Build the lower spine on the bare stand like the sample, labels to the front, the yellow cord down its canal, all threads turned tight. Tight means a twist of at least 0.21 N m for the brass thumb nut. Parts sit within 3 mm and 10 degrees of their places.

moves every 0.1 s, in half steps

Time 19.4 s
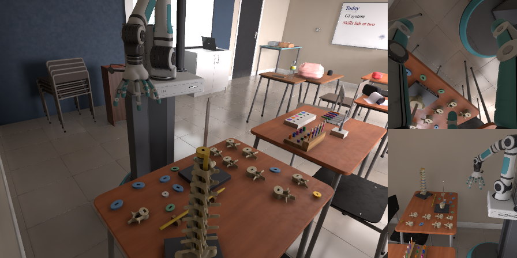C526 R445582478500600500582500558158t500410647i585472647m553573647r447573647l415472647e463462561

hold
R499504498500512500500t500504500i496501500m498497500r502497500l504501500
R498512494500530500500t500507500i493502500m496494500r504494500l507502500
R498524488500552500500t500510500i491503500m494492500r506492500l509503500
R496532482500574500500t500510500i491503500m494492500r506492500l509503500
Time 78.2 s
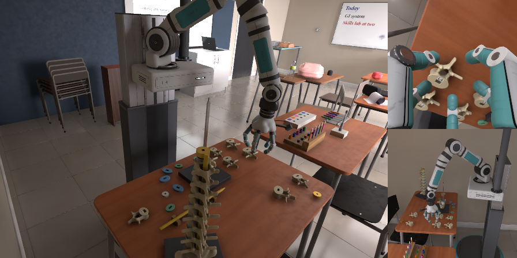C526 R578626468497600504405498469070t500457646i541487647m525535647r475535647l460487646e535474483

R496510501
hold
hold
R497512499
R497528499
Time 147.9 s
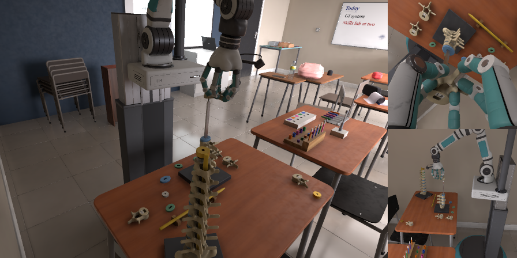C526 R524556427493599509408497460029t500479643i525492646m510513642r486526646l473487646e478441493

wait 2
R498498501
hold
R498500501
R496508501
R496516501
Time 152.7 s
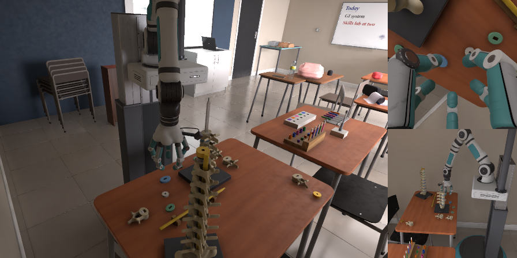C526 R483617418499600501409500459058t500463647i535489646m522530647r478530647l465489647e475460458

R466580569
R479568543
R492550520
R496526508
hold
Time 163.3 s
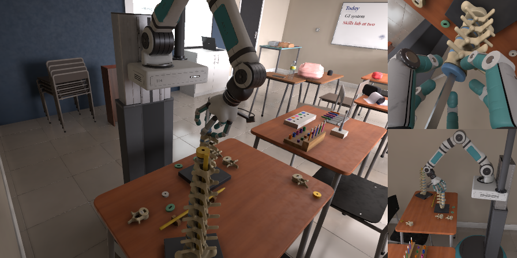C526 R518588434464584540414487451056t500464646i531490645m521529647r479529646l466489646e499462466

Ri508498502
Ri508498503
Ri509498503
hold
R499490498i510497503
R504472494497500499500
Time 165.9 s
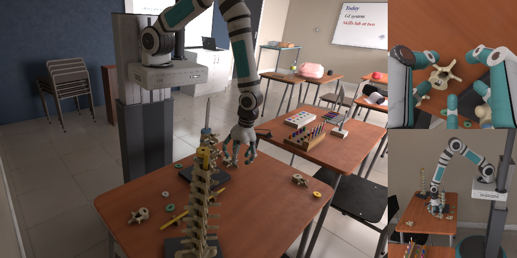C526 R553628450496600504410498457070t500457646i541487647m525535647r475534647l459487646e520473473

R498522501
R498532501
R498536501
R496534501
R498530501
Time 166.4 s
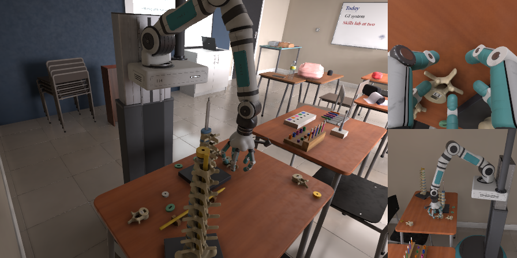C526 R553637450496600504410498457070t500457646i541487647m525535647r475534647l459487646e524480470

R498520501502500499500t500503500i497501500m498497500r502497500l503501500
R496508501505500502500t500507500i493502500m496494500r504494500l506502500
R496500501506500506500t500510500i490503500m494491500r506492500l509503500
R496500501507498508500t500511500i489504500m493491500r507491500l511503500
R495500504507500508500t500508500m495494500r500499500l501500500
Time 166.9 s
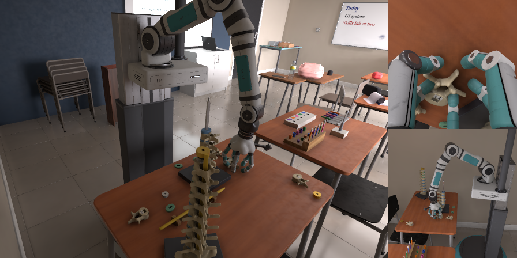C526 R553639450491599509410496456049t500468646i531490646m519526647r481529647l467488647e525483469

R493502504508500506500t500500499i498501499m499498498r501496498l503502498
R493502504508500506500t500500498i497501497m497496496r503493496l506504496
R493500504506500506500t500502498i495502497m496494496r506490496l510505496
R495500504504500505500t500504498r504491496
R497498503503500503500t500505499i494502499m496495499r503490497l509506498
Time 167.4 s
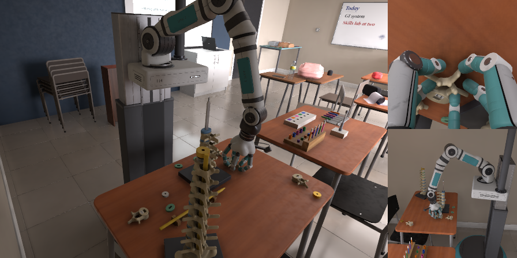C526 R552640451486598514410494456039t500472644i526492644m514519643r486527645l471487645e526485468

R496498501503500503500m498497499r502490497l508506497
Ri495501498
R498490501
R498476501l507507497
R498462501
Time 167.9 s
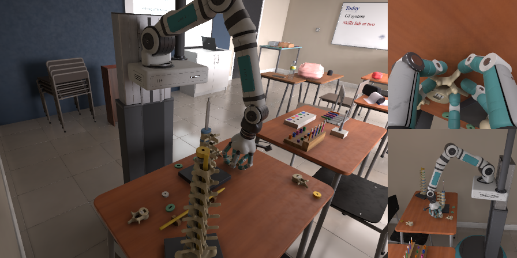C526 R552636451485598515410493456035t500474644i526492644m513517642r486526645l472486645e525484468

R498452501
R498452501
R498460501
R496474501
hold
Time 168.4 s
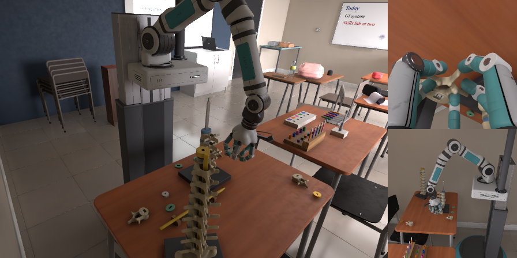C526 R552627451485598515410493456035t500474644i526492644m513517642r486526645l472486645e522476471

hold
hold
hold
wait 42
R492476494
R485450488500502500500
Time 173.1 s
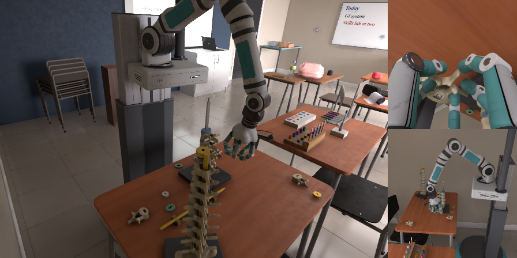C526 R551624450485598515410493456035t500474644i526492644m513517642r486526645l472486645e521475471

R476416481
R469394477502502499500
R466380474502504499500
R463376472503504501500
R465376472
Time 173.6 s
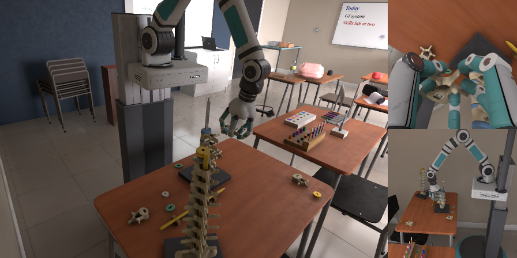C526 R543594444486598516409494459035t500474644i526492644m513517642r486526645l472486645e504457477

R465376472501502502500
R465378472503504501500
R463378472503504501500
R460380469503504503500
R456384464
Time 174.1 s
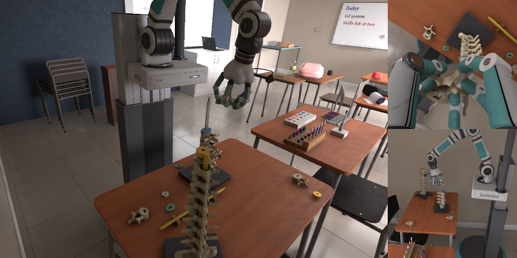C526 R534562436486597518408494462035t500474644i526492644m513517642r486526645l472486645e487445487

R447406455501504502500
R441436451
R454484465503502501500
R477522482
R492530494
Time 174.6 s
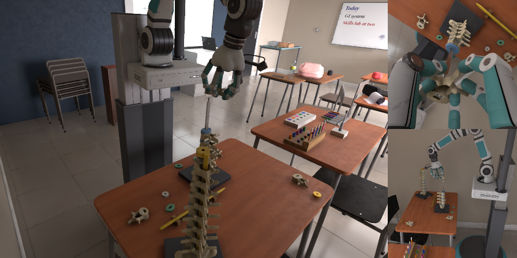C526 R523555427486597520407494464035t500474644i526492644m513517642r486526645l472486645e481443488

R497518499
R498508501
R497506503
R499506503
R498504501
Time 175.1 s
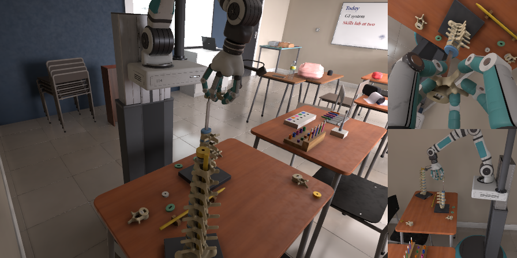C526 R524557427486597520407494463035t500474644i526492644m513517642r486526645l472486645e482444487

hold
hold
hold
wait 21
R498508501
R498520501
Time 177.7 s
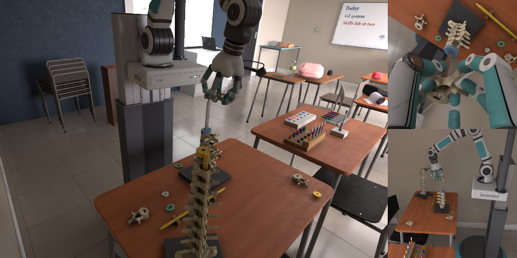C526 R523558427486597520407494463035t500474644i526492644m513517642r486526645l471486645e483444486

R498524501497500499500
R496526501
R496534501
R498546501
R498566501
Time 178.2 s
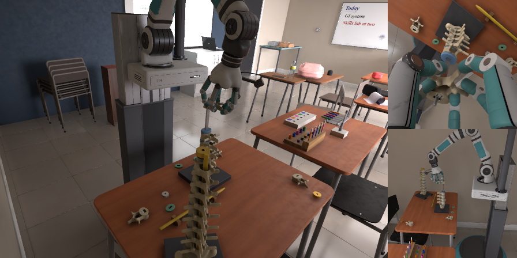C526 R523568427486597519407494464035t500474644i525492644m513517642r486526645l471486645e485446483

R498580501
R498576501
R498560501
R498544501
R497530499r502492497l507506497
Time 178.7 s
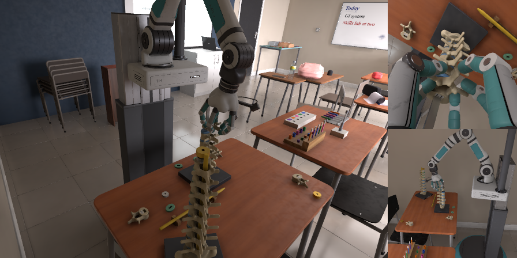C526 R524586427486597519407494464035t500474644i525492644m513517642r486526645l471487645e491452474

R499514498t500496501i501500500m503504502r499496499l503504498
R501502496t500488502i509497502m508512504r494503501l495502500
R502498495t500484503i515495503m512517504r490508502l489500501
R502498493t500487502m510514503r490508501l489500501
R502498495i509497501r491507501l491500501
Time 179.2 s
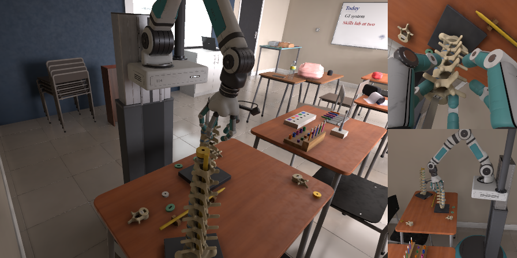C526 R524588426486597519407494464063t500460647i537488646m523531646r478532646l462487646e492454473

R501498497r496503500l496500500
R501498497l499500500
R501498496r501499500
hold
hold
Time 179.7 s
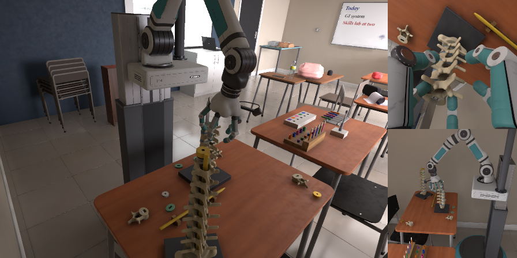C526 R525588425486597519407494464069t500457647i541487646m525535647r475534647l459487646e493454472

R498498501
hold
R498496501
R498484501
R498470501
R498464501
R496466501
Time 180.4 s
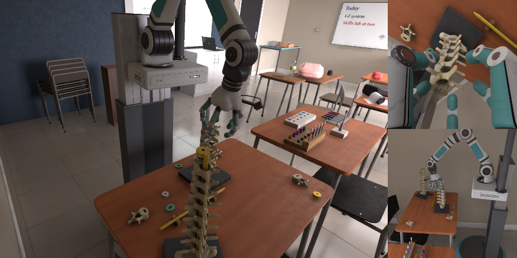C526 R525582425486597518407494464069t500457647i541487646m525535647r475534647l459487646e491452474

R498480501
R498492501
hold
hold
Rt500497501i504499501m502502501r498502501l497498501
Rt500486503i518494503m508511503r492511503l482494503
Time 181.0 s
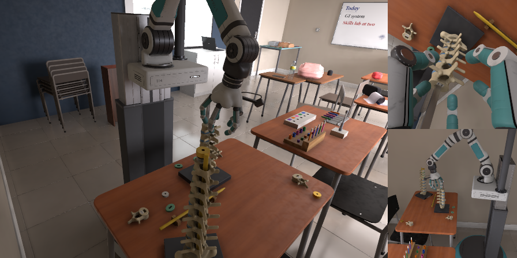C526 R525580425486597519407494464072t500456647i543486647m526536647r474535647l457486647e490452475

Rt500470503i544486500m517524503r485521503l456486500
Rt500464501i556482490m524532500r477532500l444482490
Rt500470498i546485486m518525498r479529497l454485486
Rt500483497i526491487m512517496l474491487
Rt500489497i513496491l487496491
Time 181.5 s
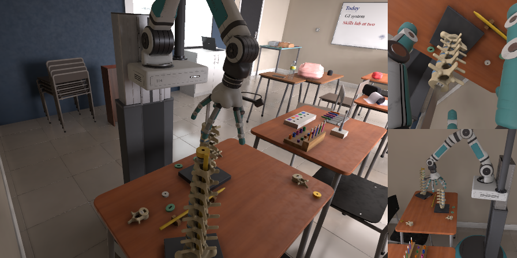C526 R525580425486597519407494464158t500414648i604466637m551570648r448571647l396466637e490452475

Ri509497492l491497492
Rt500497499i508497493l492497493
R496488501501492497500t500509500m499498500r502497500
R496470501502480495500t500513500m496494500r504494500
R496444501503460490500t500512500m494492500r506492500
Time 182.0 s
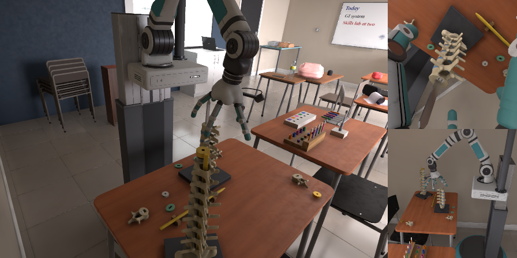C526 R525576425487597518411497454150t500420647i613463629m549568647r450568647l387463629e489450477

R496414499504438486500t500508499m494491499r506492499
R490398495505422484500t500506499m494492499r506492499
R479398488507412483500t500505500m494492500r506492500
R465412478507408483500t500505500m494492500r506492500
R452432470507410485500t500505500m494491500r507491500
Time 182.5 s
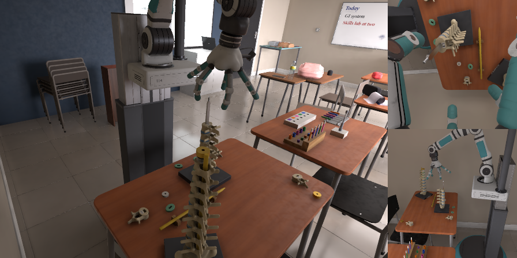C526 R520552421490599514469510405122t500429647i613463629m540555647r460556647l387463629e480443488

R440454461506412485500t500507500m493490500r507490500
R429474453504416486500t500507500m493490500r507490500
R421490449504418488500t500508500m493490500r507491500
R424512452502416489500t500508500m493491500r507491500
R432532456502414489500t500508500m493491500r507491500
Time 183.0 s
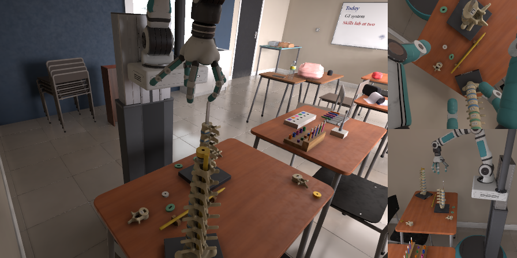C526 R502549408493599511547513412092t500441647i613463629m530541647r470542647l387463629e474442488

R443552464501412489500t500508500m493490496r507490497
R457572474501408489500t500509500m493490492r507490493
R474592486501406489500t500510500m494491490r506491490
R485610493499404490500t500510498m496494492r506492489
R494620500499404490500t500511494m497497494r503496494
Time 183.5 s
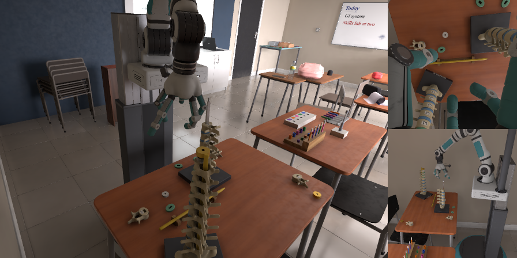C526 R494573402495600507598506480059t500455645i613463629m520528636r480527635l387463629e474447477

R497624503497402491500t500511491m497497496r502497496
R499628503497402492500t500511489
R499628503497402492500t500508494
R499622503496408493500t500502501i498501502m498497498r502497498l502501502
R499612503494414494500t500499500i500501500m500499500r501499500l500501500
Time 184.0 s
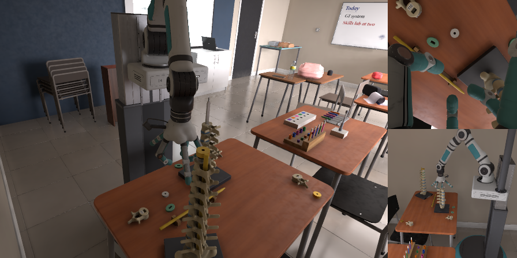C526 R494607403499600502578500563046t500467637i612463630m517524632r482525632l388463630e478459459

R499588503494430496500t500501497
R499560503497452497500t500501498i500501500m500499500r501499500l501500500
R499532503497474499500t500501498i501499499m500501500r500501500l499499499
Rt500501499
Rr499501500
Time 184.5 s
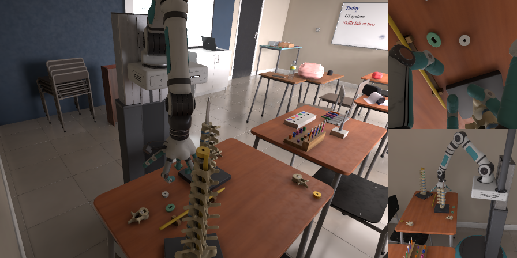C526 R494619403500600500555500584046t500469633i613463629m518525633r482525633l387463629e480467451

hold
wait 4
R501498502
hold
hold
hold
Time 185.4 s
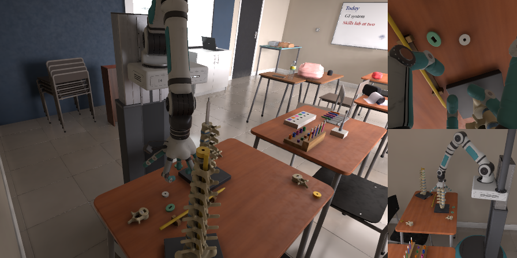C526 R494619403500600500555500584046t500469633i613463629m518525633r482525633l387463629e480467451

B504500500
B512501500
B520503500
B521503500
B513502500
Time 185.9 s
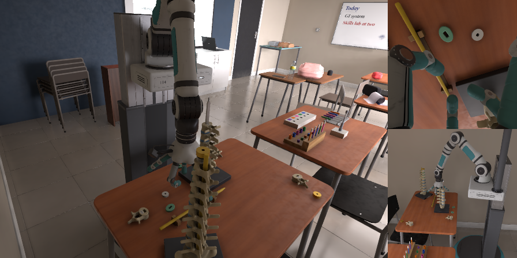C526 R500619397500600500555500584046t500469633i613463629m518525633r482525633l387463629e485467446

R497498503
hold
hold
hold
hold
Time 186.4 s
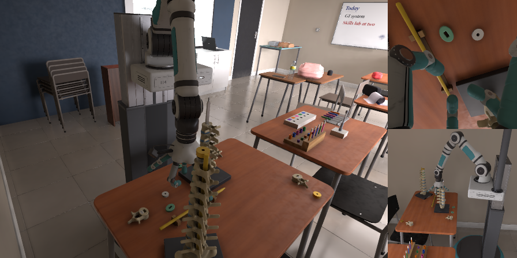C526 R499619397500600500555500584046t500469633i613463629m518525633r482525633l387463629e486467445

hold
hold
hold
R487514494
R474532486
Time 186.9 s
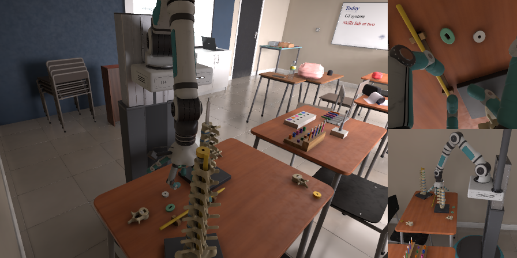C526 R497621396500600500555500584046t500469633i613463629m518525633r482525633l387463629e485468444

R462550477
R457556473
R460550476
R471536483
R485518493
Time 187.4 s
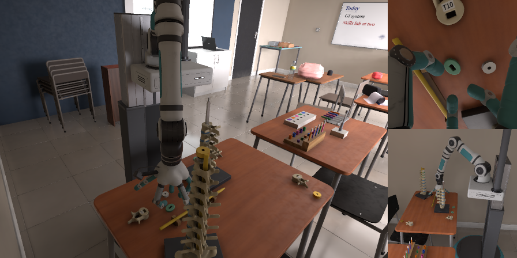C526 R488634390500600500555500584046t500469633i613463629m518525633r482525633l387463629e481479435

hold
hold
R499498503
hold
hold
R500512500
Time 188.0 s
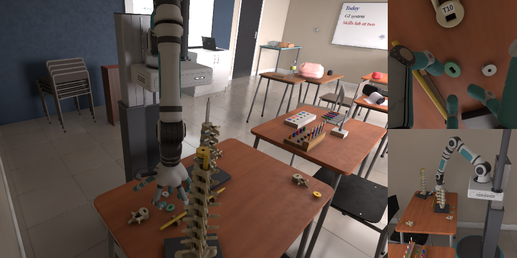C526 R488634390500600500555500584046t500469633i613463629m518525633r482525633l387463629e480480435

R499526503500498500500
R499532503
R498530501
R499530503
R499524503
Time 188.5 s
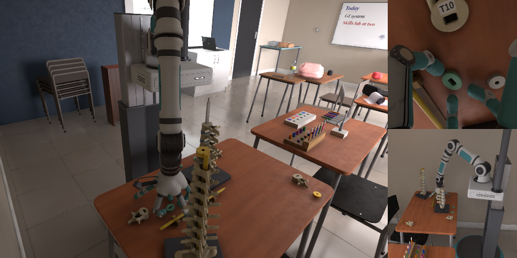C526 R488643390500600500554500584046t500469633i613463629m518525633r482525633l387463629e481486431

R501514502
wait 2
Rm499498500r501499500
Rt500503500m498496500r503496500
hold
Rm497496500r503496500
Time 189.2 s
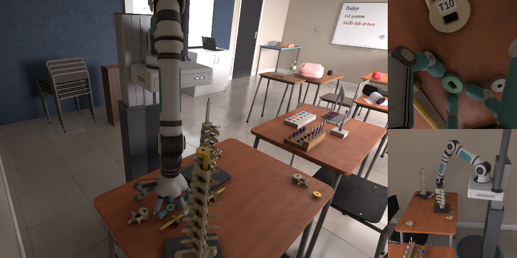C526 R488644390500600500554500584040t500471632i613463629m516522632r484522632l387463629e481488430

Rt500504500m497496500r503496500
Rt500505500m497496500r503496500
Rt500505500m497496500r503496500
Rt500502500m497496500r503496500
Rt500500499i499501501m499499499r501499499l501501501
R498500501t500502498i496502504m499498498r501498498l504502504
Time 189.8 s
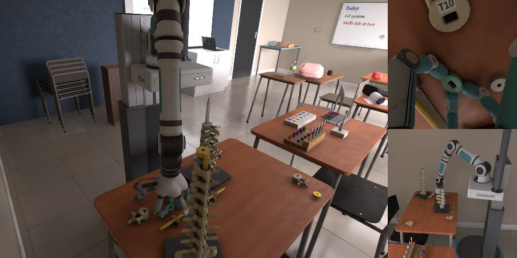C526 R488644390500600500554500584030t500475633i613463629m513518633r487518633l387463629e481488430

Ri494502505l506502505
R498492501t500504498i494502505m498497498r502497498l506502505
R499482503i494502505m498498499l506502505
R501466502i494502505r502498499l506502505
R500454500i494502505l506502505
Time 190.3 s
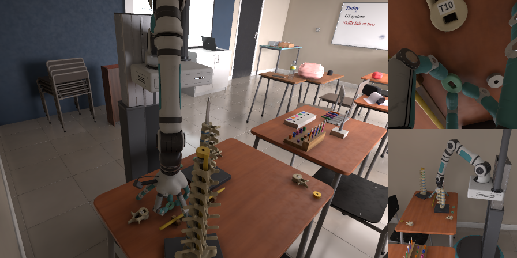C526 R488640390500600500554500584029t500476632i605466636m513518632r487518632l395466636e481485432

R498450501i494502504l506502504
R498452501
R501470502
Ri497501502m498497498r502497498l504501502
Ri496501502l504501502
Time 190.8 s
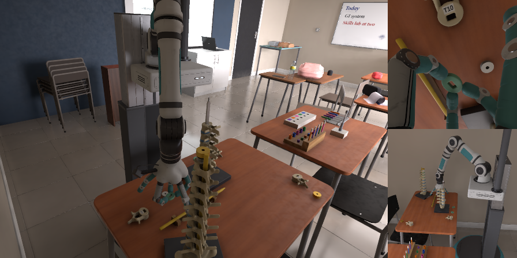C526 R488631390500600500554500584030t500476632i598468640m513518633r487518633l402468640e480478436

Rl504501502
R499494503
R504480511i498501501l502501501
R511460520
R520430533
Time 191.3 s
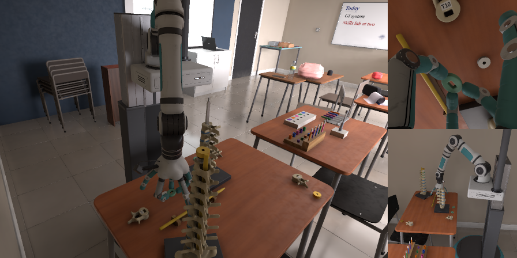C526 R489627392500600500554500584029t500476632i594470643m513518632r487518632l406470643e481474438

R526408544
R529396549
R531392553
R531390553
R530392551
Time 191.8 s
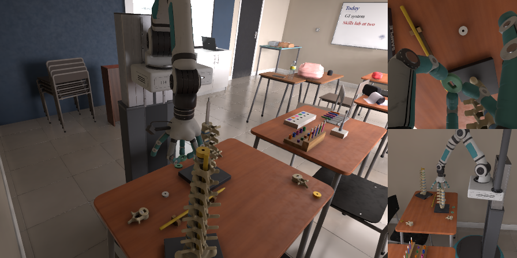C526 R497600405500600499554501584029t500476632i594470643m513518632r487518632l406470643e482453460

R530392551
R530390551
R531390553
R533392552502502499500
R534396556502506499500
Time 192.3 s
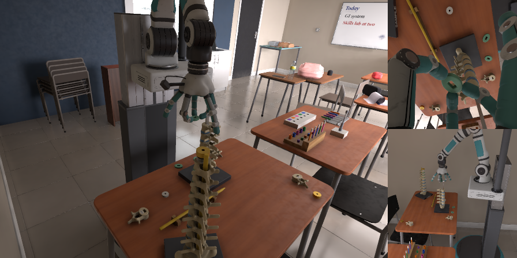C526 R506571419500600499555501584029t500476632i594470643m513518632r487518632l406470643e477440489

R538402561502514499500
R540422567502526499500
R539448565502536499500
R528482543502530499500
R514510523502518499500
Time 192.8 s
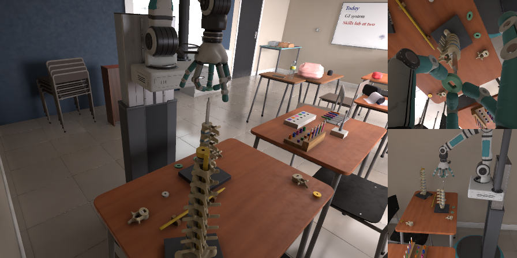C526 R516554435500600499572501569029t500476632i594470643m513518632r487518632l406470643e469437507

R504516507502508499500
hold
R497500499502500499500
hold
hold
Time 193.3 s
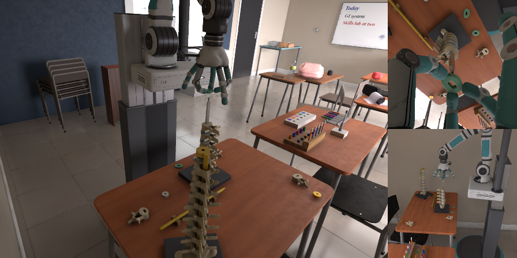C526 R516557435500600500574500567029t500476632i594470643m513518632r487518632l406470643e470437506

R498506501
R497514499
R497516499
R496512501
R496510501
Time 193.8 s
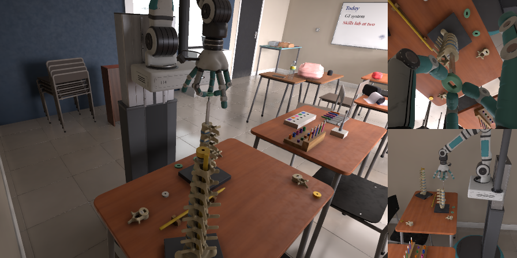C526 R516560435500600500574500567029t500476632i594470643m513518632r487518632l406470643e471437504

R498508501
hold
hold
hold
hold
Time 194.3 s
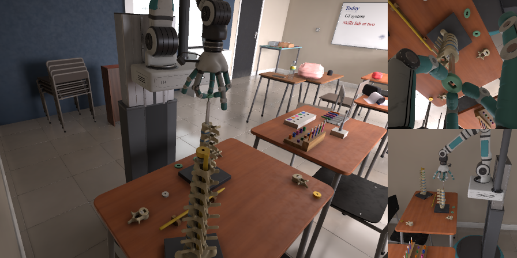C526 R516561435500600500574500567029t500476632i594470643m513518632r487518632l406470643e472437504

R497500499
R496500499
hold
hold
R498508501
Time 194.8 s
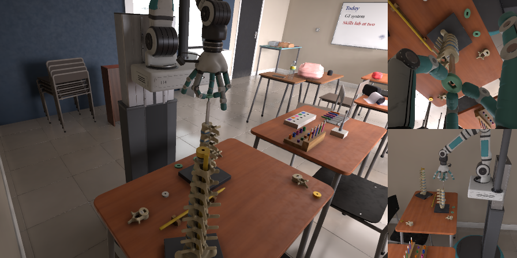C526 R516561435500600500574500567029t500476632i594470643m513518632r487518632l406470643e472437504

R498518501500502500500
R498524501
R498528501
R498536501
R496546501
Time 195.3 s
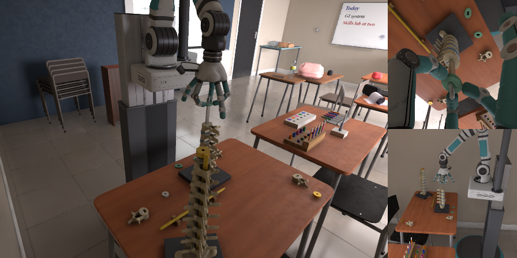C526 R516570435500600500575500566029t500476632i594470643m513518632r487518632l406470643e475438499

R496552499
R496554499
R497546499
R497532499t500502500m498498499r502498499
R496516501t500501500m499499500r501499500
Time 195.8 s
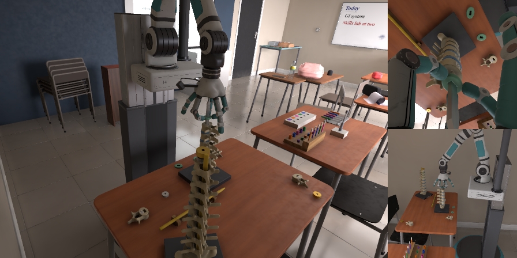C526 R516581435500600501575500566030t500476633i594470643m513518633r487518632l406470643e480440490

R496504501t500499500m500501500r499500500
Rr499500500
Rt500499499m501501499r499501499
Rt500499499
Rt500497500m502502500r498503500
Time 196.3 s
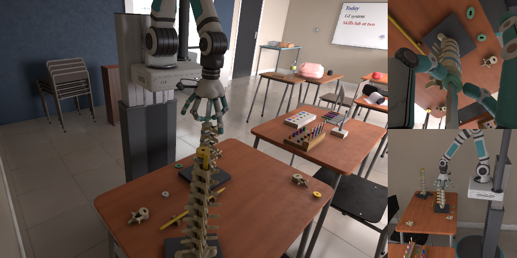C526 R516581435500600500575500566033t500474632i594470643m514519632r485519632l406470643e481440490

Rt500495500i506498496m504505500r497505500l494498496
Ri512496492l489496493
Rt500498500i513496491l488496492
Ri510496493l490497493
Ri507497494l492497494
